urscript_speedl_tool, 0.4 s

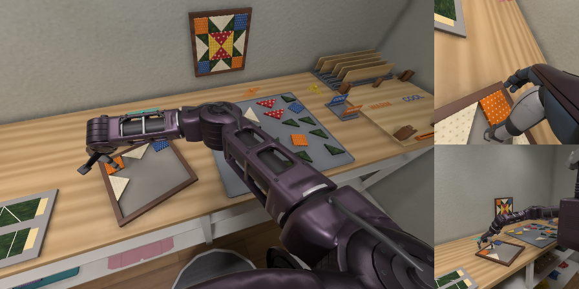R -344 461 291, 0 100 1, -89 0 46, 67, tips 13 -1 105, 19 78 105, 5 79 105, -8 34 55, -18 33 50. Base. Head -17 52. Camera 518, 0 78 62, 100 0 0

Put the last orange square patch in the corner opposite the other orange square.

speedl(in_tool([-0.129, -0.162, -0.046, -0.01, 0.01, -0.14]), a=5)
rq_move(60)
set_thumb([-0.002, 0.000, 0.002])
set_index([0.000, -0.002, 0.000])
set_middle([0.002, 0.001, 0.000])
set_ring([0.000, 0.000, 0.003])
set_little([0.001, -0.001, 0.004])
set_base([0.000, 0.000, 0.000])
set_head([0.00, 0.00])
